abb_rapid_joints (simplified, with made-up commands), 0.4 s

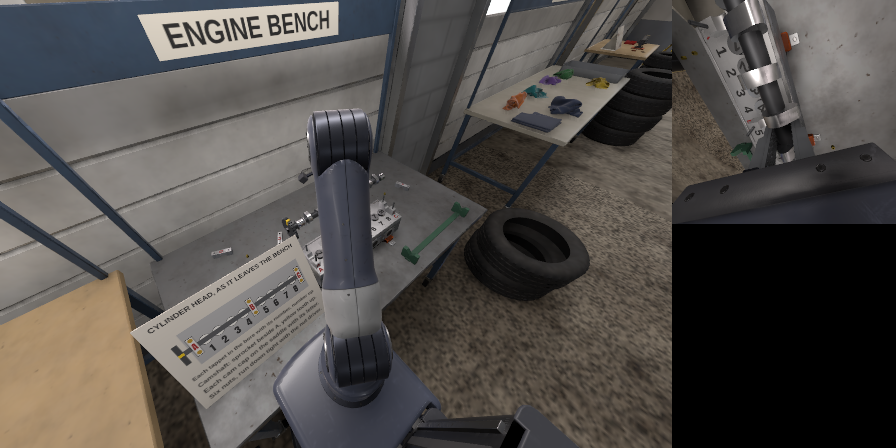R joints 31 42 70 -8 76 -119, 464 -280 222, -19 -3 -98, 98 -1 -19, 21. Torso joints 574. Base. Head -40 48. Camera 3 101 778, 51 -43 -74, -65 -76 0
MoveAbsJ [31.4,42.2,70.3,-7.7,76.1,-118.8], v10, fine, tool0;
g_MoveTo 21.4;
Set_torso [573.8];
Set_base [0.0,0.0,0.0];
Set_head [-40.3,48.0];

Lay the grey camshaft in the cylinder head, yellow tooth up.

MoveAbsJ [29.9,44.7,71.4,-7.6,72.8,-116.9], v100, fine, tool0;
g_MoveTo 0.5;
Set_base [0.0,0.1,0.0];
Set_head [-40.2,48.0];
